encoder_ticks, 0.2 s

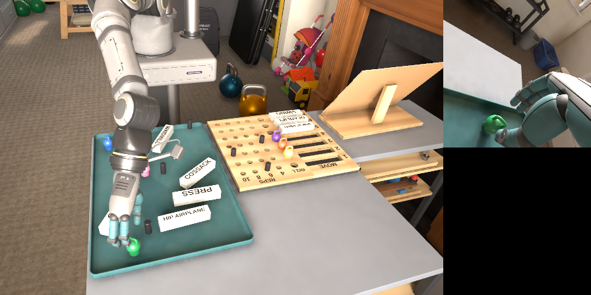R joints 27 77 41 51 100 -39 -121, 692 -124 70, 0 0 -100, 87 -49 0, 36, tips 13 15 104, 18 63 105, 4 63 105. Torso joints 516. Base. Camera 1096 -95 548, -76 26 -60, 29 96 5
2355,2927,2517,2626,3188,1607,670,36,13,15,104,18,63,105,4,63,105,516,0,0,2048

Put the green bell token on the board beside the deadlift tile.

2353,2931,2516,2619,3187,1607,669,36,13,15,104,18,64,105,4,63,105,516,0,0,2048
